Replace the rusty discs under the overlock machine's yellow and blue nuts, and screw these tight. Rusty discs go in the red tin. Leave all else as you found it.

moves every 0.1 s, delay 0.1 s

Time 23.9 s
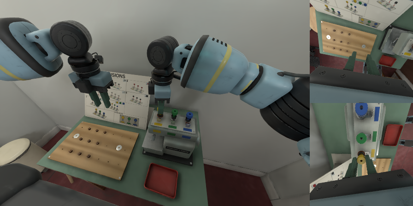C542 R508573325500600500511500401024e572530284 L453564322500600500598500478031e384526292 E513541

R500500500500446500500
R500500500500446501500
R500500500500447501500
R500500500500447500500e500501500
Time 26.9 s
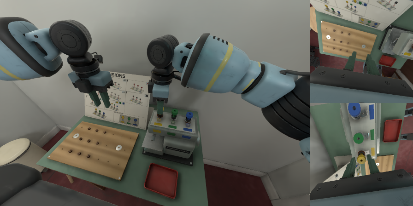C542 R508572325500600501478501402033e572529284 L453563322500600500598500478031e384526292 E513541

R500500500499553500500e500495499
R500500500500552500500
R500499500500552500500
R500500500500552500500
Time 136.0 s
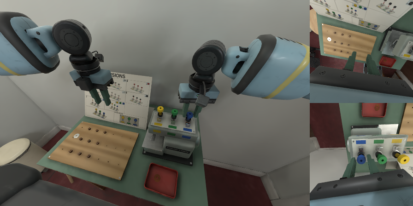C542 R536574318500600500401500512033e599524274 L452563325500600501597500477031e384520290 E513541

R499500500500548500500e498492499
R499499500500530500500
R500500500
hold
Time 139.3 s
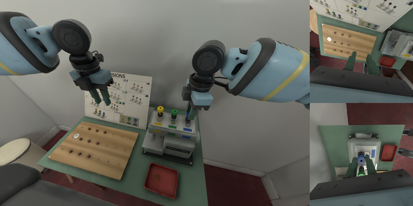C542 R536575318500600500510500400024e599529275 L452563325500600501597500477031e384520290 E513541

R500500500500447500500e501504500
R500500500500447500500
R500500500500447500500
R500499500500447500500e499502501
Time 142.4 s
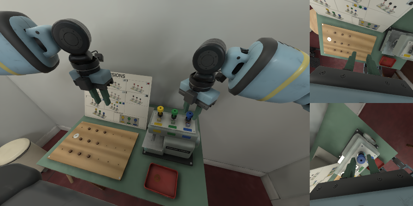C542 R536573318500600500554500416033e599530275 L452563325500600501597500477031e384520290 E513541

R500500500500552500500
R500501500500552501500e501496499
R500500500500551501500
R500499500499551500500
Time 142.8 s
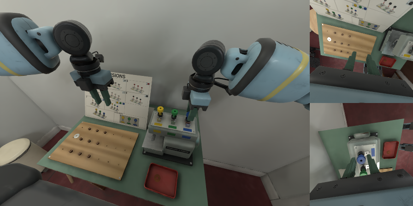C542 R536574318500600501478501402033e599528275 L452563325500600501597500477031e384520290 E513541

R500500500500552500500e499494500
R500500500500551500500
R500500500500551500500e500493498
R500501500500551500500
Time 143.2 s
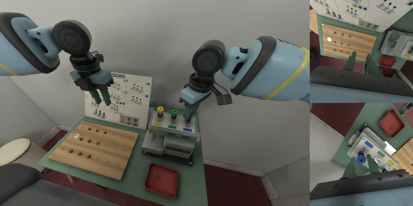C542 R536574318500600500416500447033e599526275 L452563325500600501597500477031e384520290 E513541

R499499500500551500500
R500499500500551501500e500492498
R500500500500551501500
R500500500500548500500
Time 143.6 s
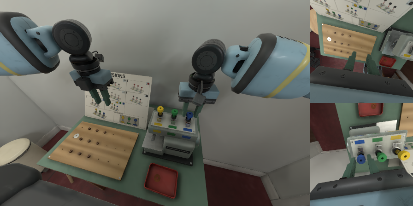C542 R536574318500600500402500522033e599523274 L452563325500600501597500477031e384520290 E513541

R500500500500530500500
R500500500500510500500
hold
hold
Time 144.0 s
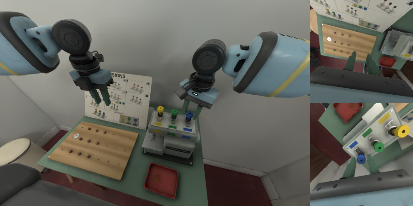C542 R536574318500600500423500563033e599522274 L452563325500600501597500477031e384520290 E513541

hold
hold
hold
R500501500
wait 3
R500500500500500500485
hold
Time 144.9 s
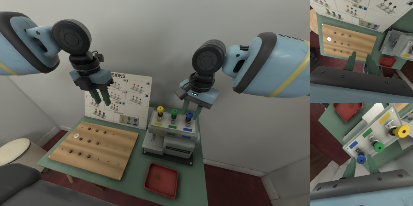C542 R536574318500600500422500563033e599522274 L452563325500600501597500477031e384520290 E513541

hold
hold
R500500500500488500500
R500500500500467500500e501502500
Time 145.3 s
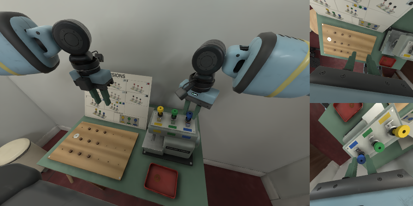C542 R536574318500600500422500563025e599522274 L452563325500600501597500477031e384520290 E513541

R500500500500452500500
R500500500500448500500
R500500500500448500500e500504501
R500500500500447500500
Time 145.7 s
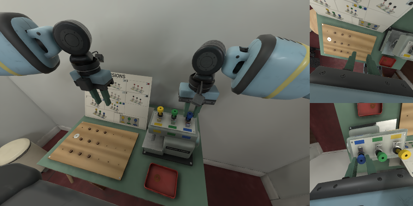C542 R536574318500600500400500505025e599525274 L452563325500600501597500477031e384520290 E513541

R500500500500447500500
R500500500500447500500
R500500500500447500500e500504501
R500500500500447500500
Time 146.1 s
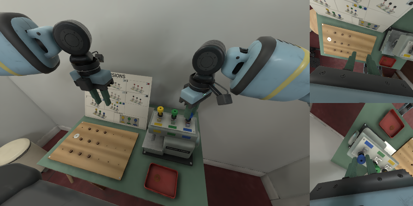C542 R536574318500600500428500431025e599527275 L452563325500600501597500477031e384520290 E513541

R500500500500447500500
R500500500500447500500e499502501
R500500500500448500500
R500500500500447500500
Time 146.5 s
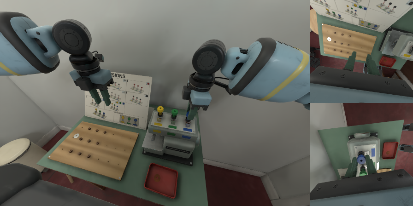C542 R536574318500600500500500400025e599529275 L452563325500600501597500477031e384520290 E513541

R500500500501447500500
R500500500501447500500e501503500
R500500500500447500500
R500500500500447500500
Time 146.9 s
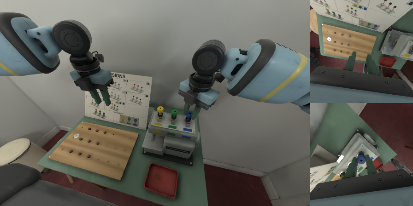C542 R536574318500600500572500431025e599531276 L452563325500600501597500477031e384520290 E513541

R500500500500447500500e500501500
R500500500500447500500
R500500500500447500500
R500500500500447500500
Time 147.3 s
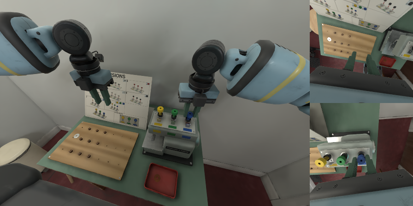C542 R536574318500600500600500504025e598532276 L452563325500600501597500477031e384520290 E513541

R500500500500459500500e502501499
R500500500500481500500
hold
hold
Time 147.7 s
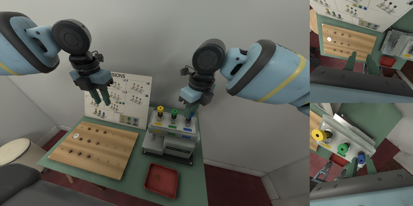C542 R536574318500600500582500558025e598532276 L452563325500600500597500477031e384520290 E513541

hold
hold
R500500500500507500510
R500500500500516500508
R500500500500531500500
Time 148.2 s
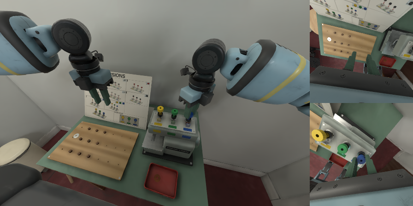C542 R536574318500600500584500554027e598532276 L452563325500600501597500477031e384520290 E513541

R500500500500544500500
R500500500500550500500e502495498
R500500500500551500500
R500500500500552500500
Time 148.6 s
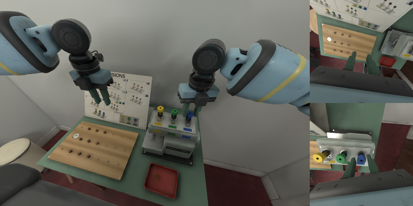C542 R536574318500600500600500498033e598532276 L452563325500600501597500477031e384520290 E513541

R500500500500551500500e501497499
R500500500500551500500
R500500500500551500500e500494499
R500500500500551500500
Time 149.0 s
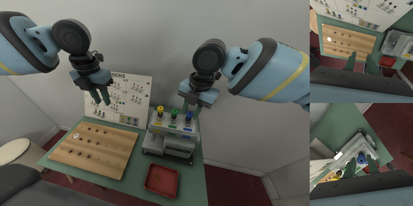C542 R536574318500600500569500428033e599530275 L452563325500600501597500477031e384520290 E513541

R500499500500551500500
R500501500500552500500e501497499
R500500500500552500500
R500499500500551500500e500494499
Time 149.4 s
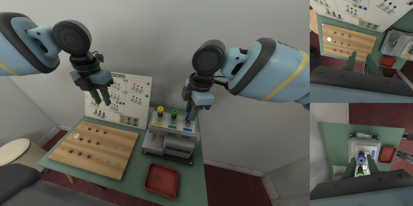C542 R536574318500600500498500400033e599529275 L452563325500600501597500477031e384520290 E513541

R500499500500551500500
R500500500500552500500
R500501500500552501500e500493498
R500500500500551501500
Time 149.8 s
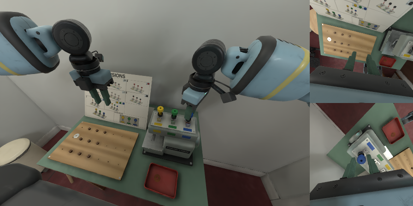C542 R536574318501600500427501431033e599527275 L452563325500600501597500477031e384520290 E513541

R500500500500551500500
R500500500500551500500
R500500500500552500500e499494499
R500500500500552500500
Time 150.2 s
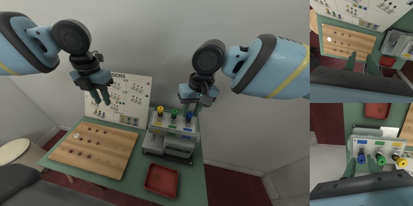C542 R536574318500600500400500502033e599524274 L452563325500600501597500477031e384520290 E513541

R499499500500548501500e500493498
R500499500500529501500
R501500500500510500500
hold
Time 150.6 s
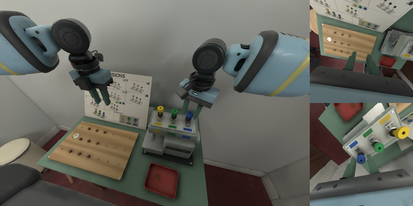C542 R536573318500600500422500562033e599521273 L452563325500600501597500477031e384520290 E513541

hold
hold
R499500500500500500486
hold
hold
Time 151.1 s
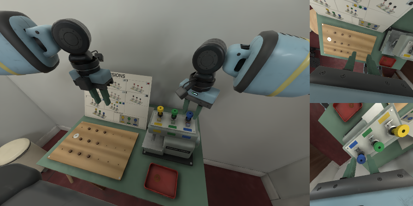C542 R536573318500600500423500563026e598521274 L452563325500600501597500477031e384520290 E513541

R500500500
R500500500500487500500
R500500500500466500494
R500500500500452500500e501505501
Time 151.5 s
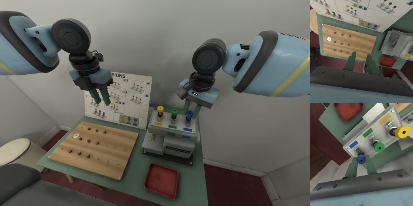C542 R536573318500600500418500557024e598522274 L452563325500600501597500477031e384520290 E513541

R500500500500448500500
R500500500500447500500
R500500500500447500500e500505501
R500500500500447500500
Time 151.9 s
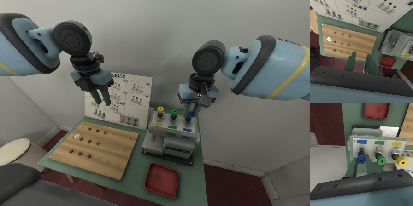C542 R536574319500600500401500484024e599526275 L452564325500600501597500477031e384520290 E513541

R500500500500448500500
R500500500501447500500e500503502
R500500500501447500500
R500500500500447499500
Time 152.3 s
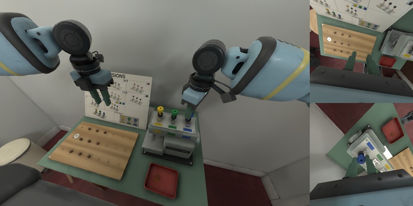C542 R536574318500600500435500424024e599527275 L452563325500600501597500477031e384520290 E513541

R500500500501447499500e501504500
R500500500501447500500
R500500500500447500500
R500500500500447500500e501504500
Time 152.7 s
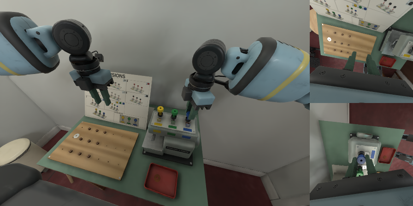C542 R536574318500600500520500402024e599529275 L452563325500600501597500477031e384520290 E513541

R500500500500447500500
R500500500500448500500e499502501
R500500500500447500500
R500500500500447500500
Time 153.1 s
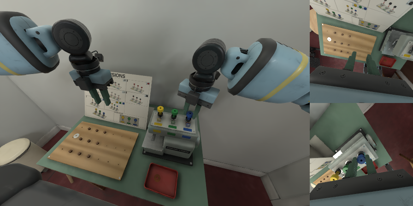C542 R536573318500600500584500447024e598531276 L452563325500600501597500477031e384520290 E513541

R500500500500447500500e500501500
R500500500501447500500
R500500500500447500500
R500500500500459500500
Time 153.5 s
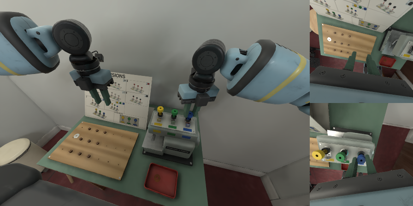C542 R536574318500600500597500524024e599532276 L452563325500600501597500477031e384520290 E513541

R500500500500481500500
R500500500500495500500
hold
hold
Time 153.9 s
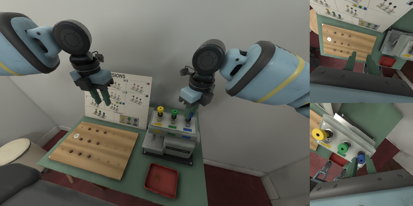C542 R536574318500600500581500558024e598534276 L452563325500600501597500477031e384520290 E513541

hold
R500500500500507500510
R500500500500516500509
R500500500500531500500e501496499
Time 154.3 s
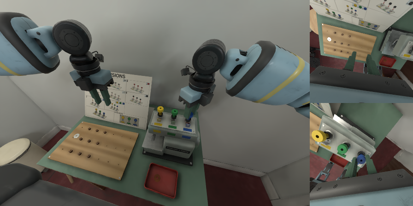C542 R536574318500600500585500552033e598534276 L452563325500600501597500477031e384520290 E513541

R500500500500545500500
R500500500500550500500
R500500500500551500500e502495498
R500500500500552500500
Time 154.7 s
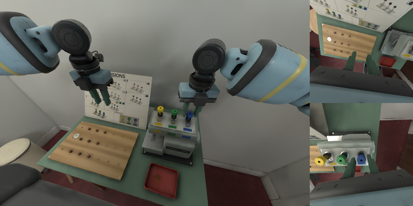C542 R536574318500600500599500488033e598532276 L452563325500600501597500477031e384520290 E513541

R500500500500552500500
R500500500500551500500e501497499
R500500500500551500500
R500500500500551500500e500494499
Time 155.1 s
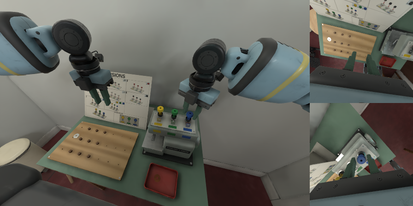C542 R536573318500600500562500421033e599530275 L452563325500600500597500477031e384520290 E513541

R500500500500551500500
R500500500500552500500
R500501500500552501500e501496499
R500499500500551501500
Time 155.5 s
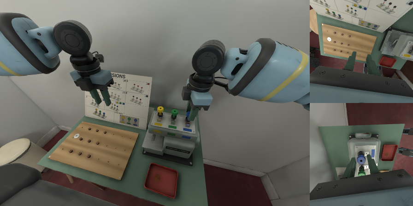C542 R536574318500600500487500401033e599529275 L452563325500600501597500477031e384520290 E513541

R500499500500551500500
R500500500500551500500e499495500
R500500500500551500500
R500500500500551500500e500493498
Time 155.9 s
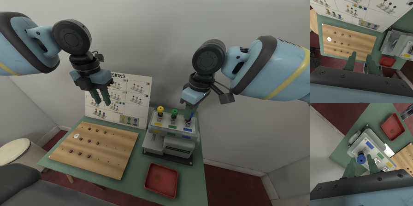C542 R536574318500600501421501438033e599527275 L452563325500600501597500477031e384520290 E513541

R500501500500552501500
R499500500500552501500
R500499500500551500500e498492499
R500500500499551500500
